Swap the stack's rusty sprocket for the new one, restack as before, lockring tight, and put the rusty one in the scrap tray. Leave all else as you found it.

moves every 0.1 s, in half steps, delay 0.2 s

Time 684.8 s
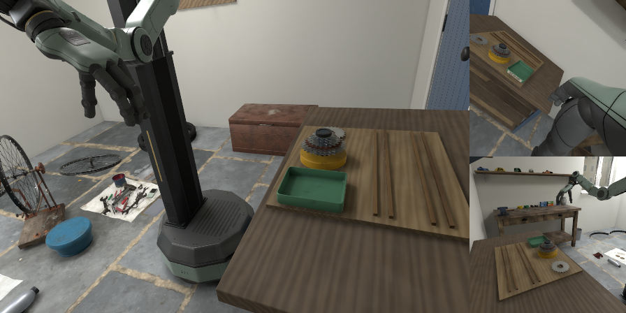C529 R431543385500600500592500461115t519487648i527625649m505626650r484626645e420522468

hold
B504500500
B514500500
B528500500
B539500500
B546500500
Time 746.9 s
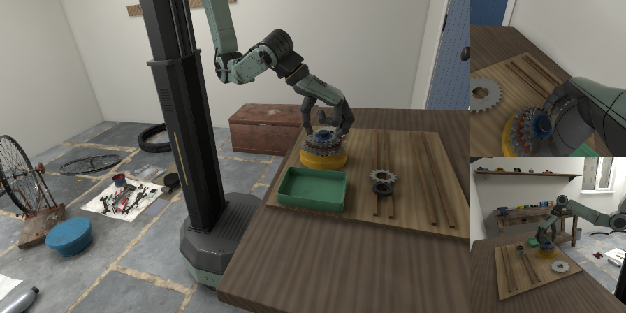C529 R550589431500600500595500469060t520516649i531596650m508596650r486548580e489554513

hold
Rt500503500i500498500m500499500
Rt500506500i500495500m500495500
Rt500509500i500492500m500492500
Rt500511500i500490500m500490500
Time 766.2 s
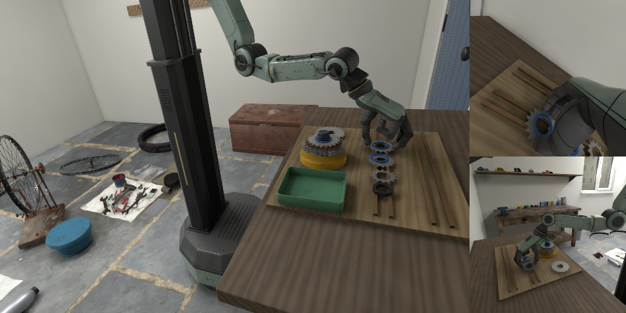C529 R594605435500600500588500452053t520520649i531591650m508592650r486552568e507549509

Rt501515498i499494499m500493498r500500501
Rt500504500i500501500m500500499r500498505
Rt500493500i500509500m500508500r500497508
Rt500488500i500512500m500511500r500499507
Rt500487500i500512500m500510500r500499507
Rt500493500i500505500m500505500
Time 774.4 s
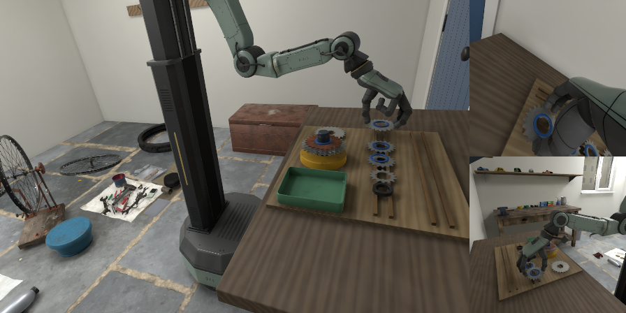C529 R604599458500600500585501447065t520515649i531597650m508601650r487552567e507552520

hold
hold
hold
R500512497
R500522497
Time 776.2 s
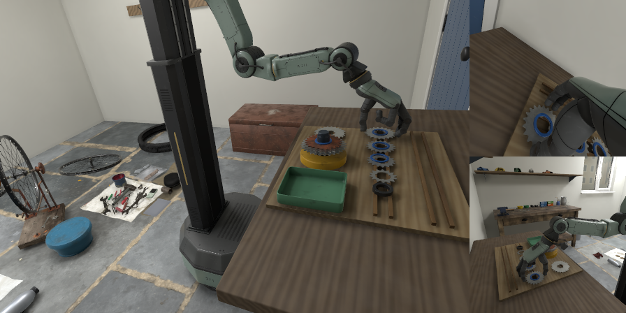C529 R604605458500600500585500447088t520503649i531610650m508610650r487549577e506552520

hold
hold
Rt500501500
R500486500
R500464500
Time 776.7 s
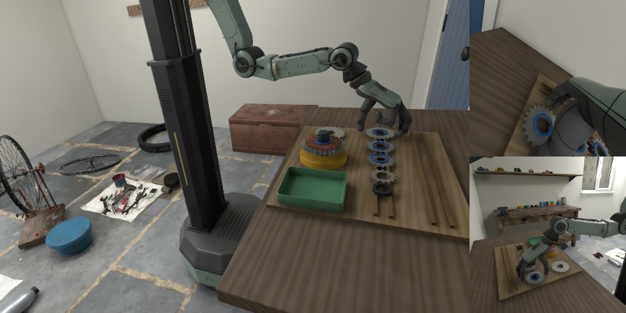C529 R604605458500600500585500447095t519499649i531613650m508612650r487548580e506552520

R499446498500498500500
R495438497500496500500
R482434491500496500500
R465436483501494502500
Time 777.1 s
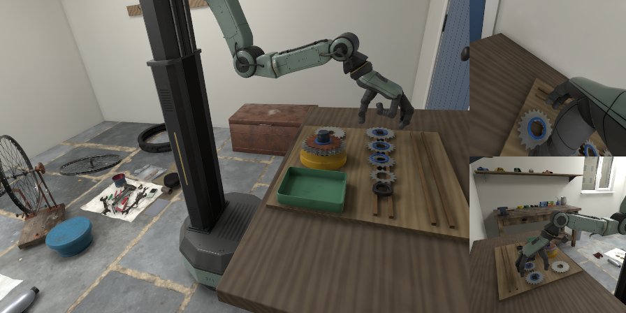C529 R603596457500600500585500448094t520499649i531613650m508612650r487548580e506552520

R446448473501494502500
R428466464500494500500
R413484458501494502500
R407496455501494502500
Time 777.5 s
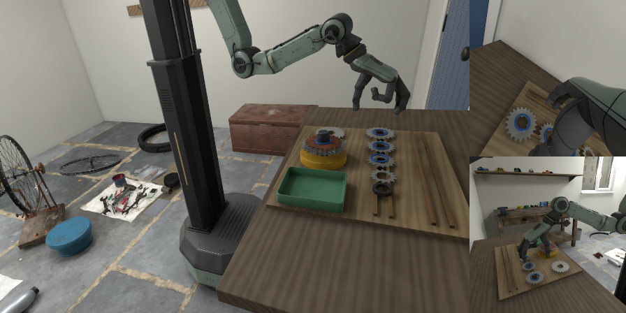C529 R594584453500600500587499451094t520499649i531613650m508613650r487548580e505552518

R405500452500494500500
R405502452500494500500
R405504455500494503500
R403502453500494503500
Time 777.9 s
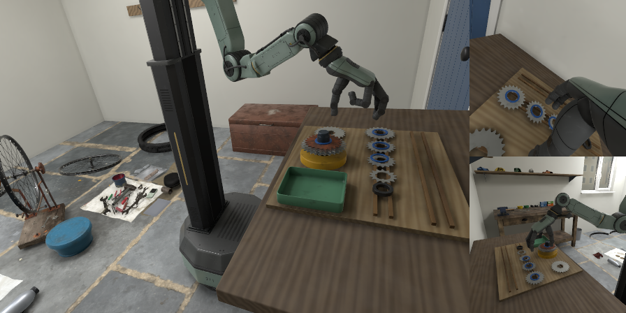C529 R573582443501600500589499455094t519499649i531613650m508613650r487548580e496554517

R416502459
R433502467501498502500
R456502479
R484500490
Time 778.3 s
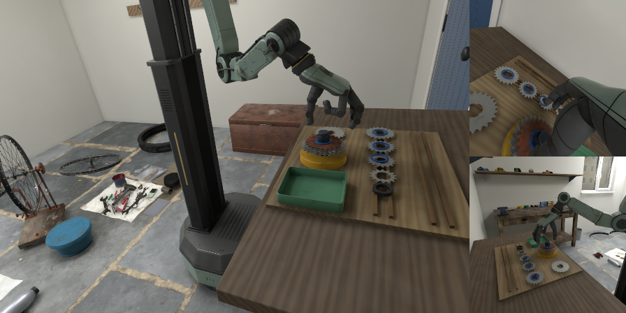C529 R554583433501600500591500459094t519499649i531613650m508613650r487548580e490555515

R499500498
hold
hold
R500510506499500498500
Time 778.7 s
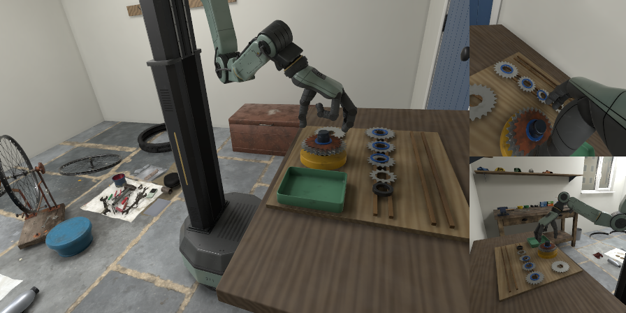C529 R550583431500600500591500459094t519499649i531613650m508613650r487548580e489554513

R498522510500500497500
R496530508502502496500
R498536504502502496500
R500536500
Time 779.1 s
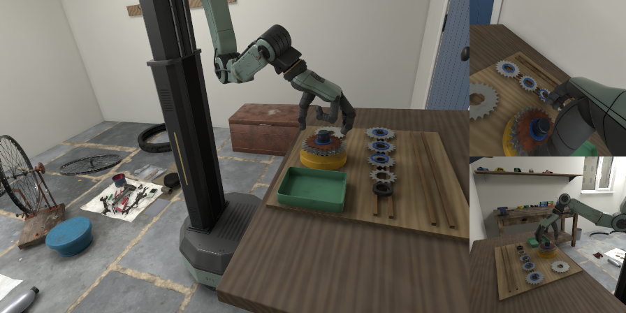C529 R550585432501600500591499459094t519499649i531613650m508613650r487548580e488555515

R500530500
R500518500
hold
hold
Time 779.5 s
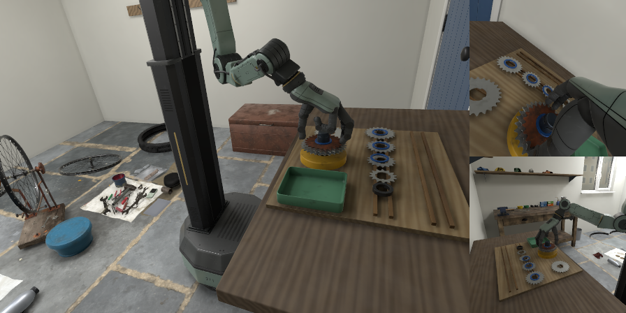C529 R549593433503600501591498458094t519499649i531613650m508613650r487548580e487556517

Rt500502500m500498500
Rt500505500i500496500m500495500
Rt500508500i500493500m500492500
Rt500510500i500490500m500490500
Rt500499500i500489500m500488500
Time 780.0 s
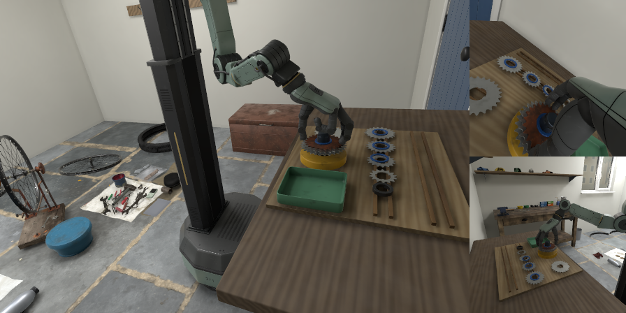C529 R550593433503600501591498458089t520503649i531611650m508610650r487548580e487556518

Ri500490500m500488500
Rt500512500i500498500m500495499r500500498
Rt501527499i499493500m500490498r500500496
Rt502537496i499488499m500485497
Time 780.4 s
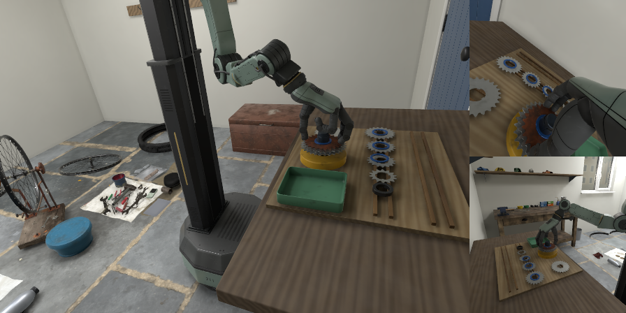C529 R550593432503600501591498458081t520504649i531603650m508606651r487548580e487556518

R497504503502498499500r500500496
R498506501502496499500r500500497
R498506501500502500500r500500497
R500506503500508500500r500501497
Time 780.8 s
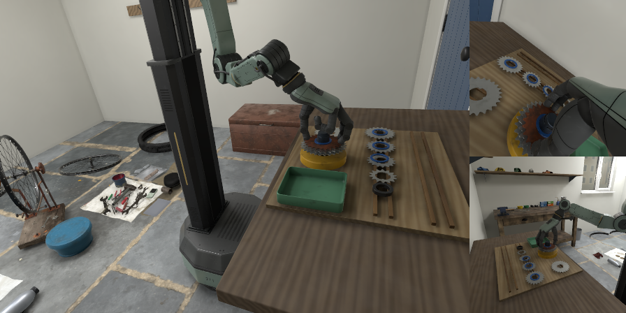C529 R550593433503600502591498459076t520511649i531604650m508608650r487548575e487556517

R500508503500504500500r500501497
R498508501500498500500
Rr500501497
hold
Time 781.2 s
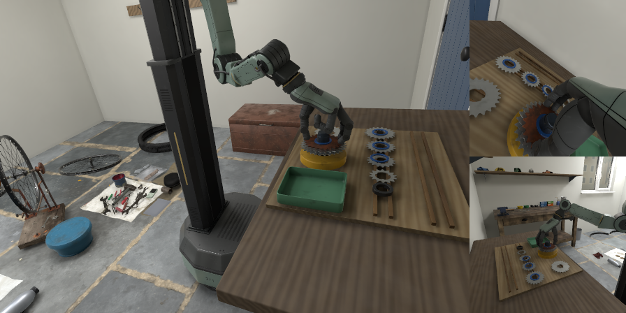C529 R550593433503600501590498457076t519512649i531604650m508608650r487549571e487556518

hold
R500504500r500501498
R500498500
R500494500
R500488500
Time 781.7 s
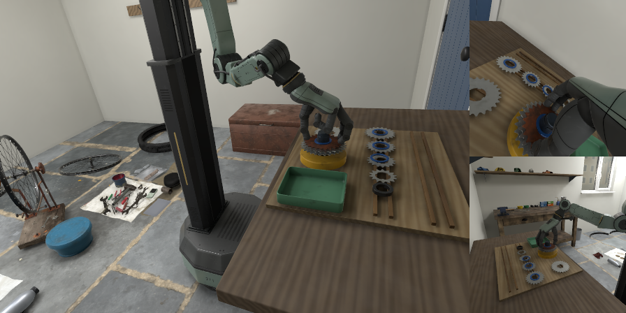C529 R550593433503600501591498458076t519511649i531604650m508608650r487551568e487556518

R498484501500502500500
R498480501
R500480500
R500480500
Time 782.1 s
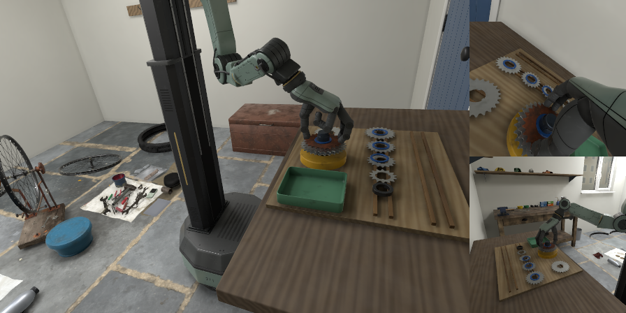C529 R550593433503600502591498458076t519511649i531604650m508608650r487551567e487556517

R498480501
R498480501
R500476500
R500474500
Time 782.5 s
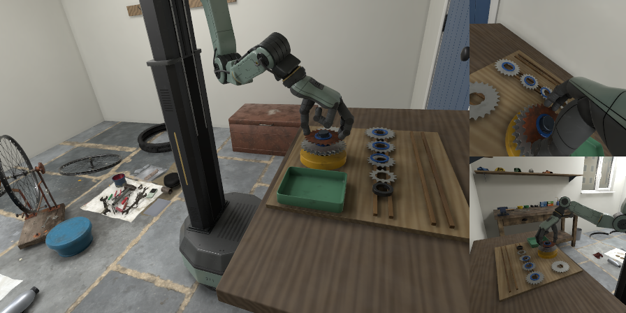C529 R550589433503600502590499457076t519512649i531604650m508608650r487551567e487555517

R498478501
R498480501
hold
R500498500
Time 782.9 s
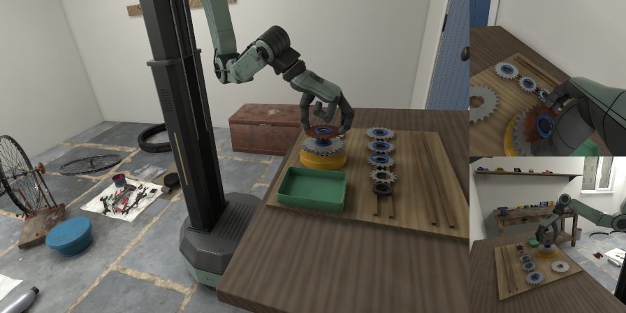C529 R550585433503600502590498457076t520511649i531604650m508608650r487551567e488555516

R500504500500500500500
hold
R500498500t501528496i498487500m500484498r500501500
R494482490t501524497i498489500m500486498
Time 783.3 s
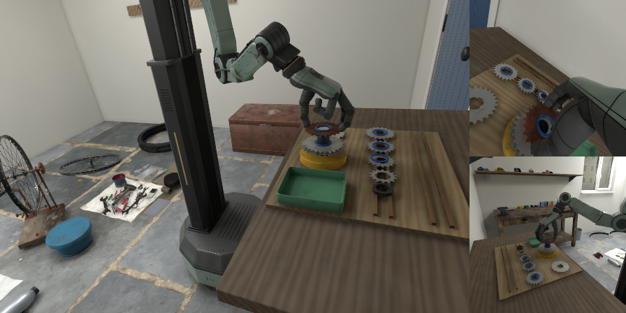C529 R550583432503600502590498457076t520511649i531604650m508608650r487551567e488555515

R487472472t501522498i499490500m500488498
R475482445500498500500t501519498i499491500
R466498422t501518499i499492500m500489499
R461504410500498500500t501517499m500490499
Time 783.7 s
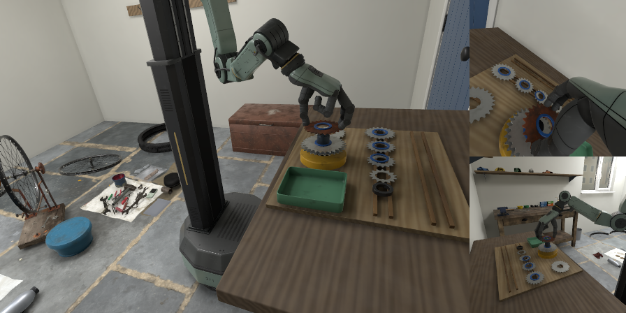C529 R548580430503600501590498457076t520511649i531604650m508608650r487552567e488554512

R460504408t500516499i499493500
R461504413
R462508417498498501500t500515499
R467524426
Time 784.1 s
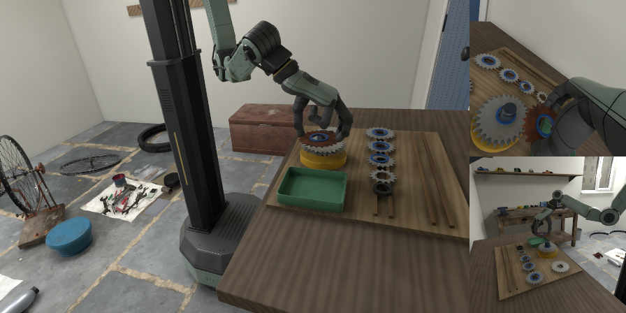C529 R540581411503600502591498459076t520511649i531604650m508608650r487552567e488548498

R474544441m500491499
R486554468
R494548490
R498530501
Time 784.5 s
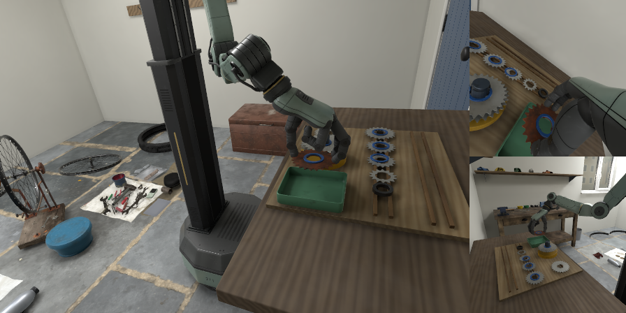C529 R533585396503600502591499460076t520511649i531604650m508608650r487552567e487541485

hold
hold
hold
R500516497500498500500
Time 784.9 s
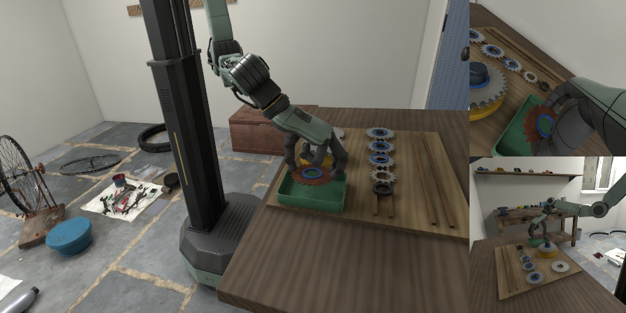C529 R532594393502600502591499459076t520511649i531604650m508608650r487552567e486541484

R499534493
R499542496
R499540498
R497534500
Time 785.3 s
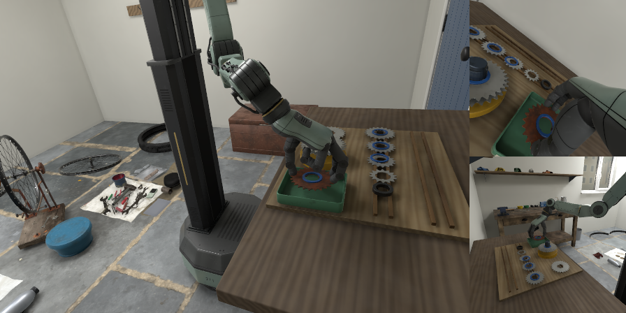C529 R532596393502600502592499460076t520511649i531604650m508608650r487552567e487540483

R500524500
R500512500
hold
hold
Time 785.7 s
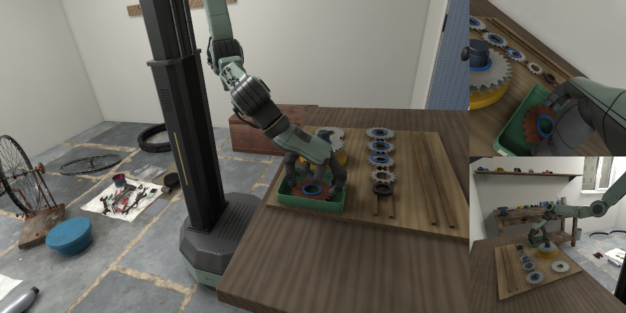C529 R531605392502600502592499460076t520511649i531604650m508608650r487552567e487540483

hold
Rt500514499i499494500
Rt500509499i499496500m500493499r500499503
Rt500499500i500501500m500498500r500497508
Rt500493500i500504500m501501500r500498507
Rt500492500i500505500r500497508
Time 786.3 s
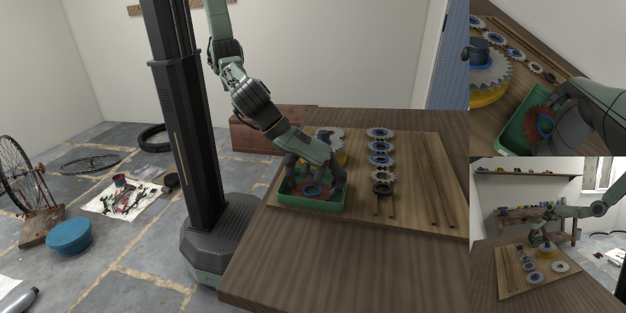C529 R531606392502600502592498460076t520511649i531604650m508608650r487552568e486540483

Rr500499506
hold
Rt499500500
R501498502
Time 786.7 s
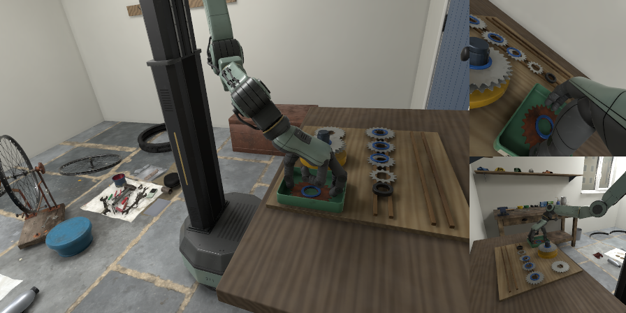C529 R531606392502600502592498460086t520504649i531609650m509608650r487548578e486540483

R501484502t500501500
R500468500498500501500
R500462500498500504500
R501466502498500504500
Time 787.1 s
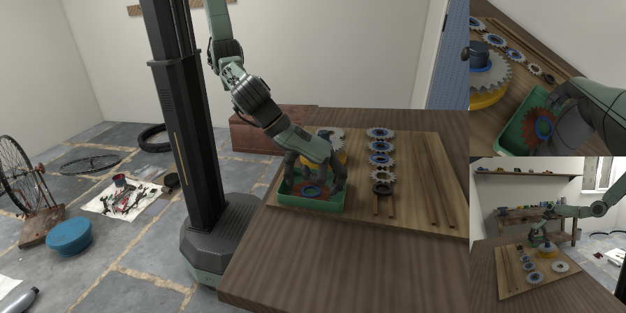C529 R532604392502600502592498460086t519503649i531609650m509609650r487548580e487540483

R501480502
R500494500
hold
hold
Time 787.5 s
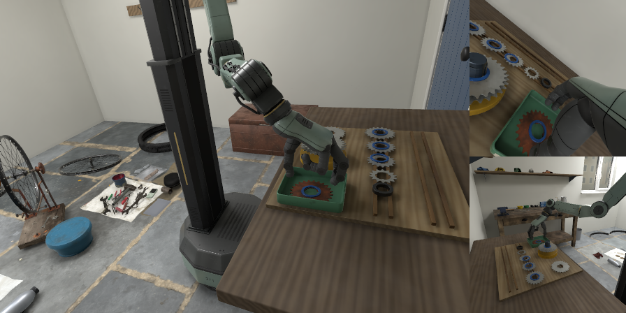C529 R532597392500600500592500460086t519504649i531609650m509609650r487548580e487541484

Rt500499500m500499500
Rt500496500i497505500m499485496
Rt500490500i493511500m498459478
Rt500486499i491513499m499452457
Rt500488498i492509498m500464447
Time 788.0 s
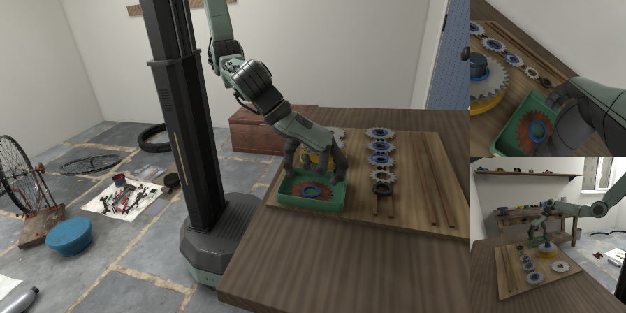C529 R532597392500600500592500460086t519503649i530610650m508604649r487548580e487541484

hold
Ri498501499m501496484
Rm501499496
hold
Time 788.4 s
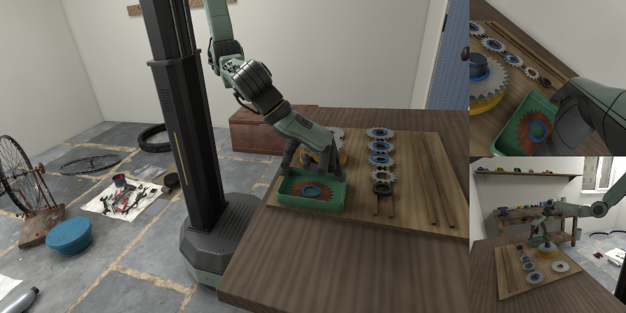C529 R532597392500600500592500460081t519488647i520622649m507553594r487548580e487541484

Rt500507502i499500500m500500499
R500500500500512500500t500511502i500497500
R500502500500528500500t500513501i500494500
R501502502498536501500t500512500i500491500
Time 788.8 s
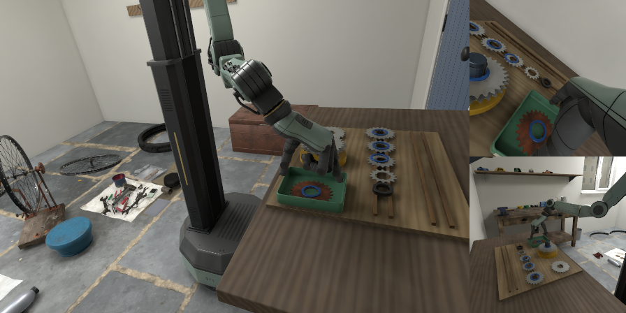C529 R532597392500600500592500460078t519489647i519619650m508552590r487548580e487541484

R500502500498536501500t500510500i500491500
R498504501500534500500t500509500i500490500
R500504500500534500500t500509495i500490496
R500504500500536500500t501511488i500490491
